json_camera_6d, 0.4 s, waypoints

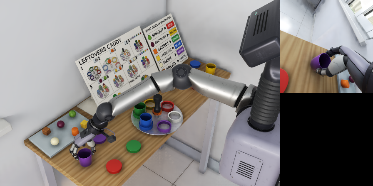R -206 232 1185, 0 79 61, -95 19 -23, 44, tips 13 12 105, 20 68 105, 5 68 105, -8 34 53. Base. Camera 950, 0 -79 -61
{"arm": {"position": [-0.206, 0.232, 1.185], "rotation": [0.298, 0.585, -0.754, -0.955, 0.185, -0.234], "gripper": 0.044, "thumb": [0.013, 0.012, 0.105], "index": [0.020, 0.068, 0.105], "middle": [0.005, 0.068, 0.105], "ring": [-0.008, 0.034, 0.053]}, "base": [0.000, 0.000, 0.000]}

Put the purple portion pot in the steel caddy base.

{"arm": {"position": [-0.168, 0.200, 1.169], "rotation": [0.298, 0.585, -0.754, -0.955, 0.186, -0.233], "gripper": 0.029, "thumb": [0.016, 0.045, 0.095], "index": [0.018, 0.048, 0.101], "middle": [0.004, 0.049, 0.100], "ring": [-0.008, 0.034, 0.050]}, "base": [0.000, 0.000, 0.000]}
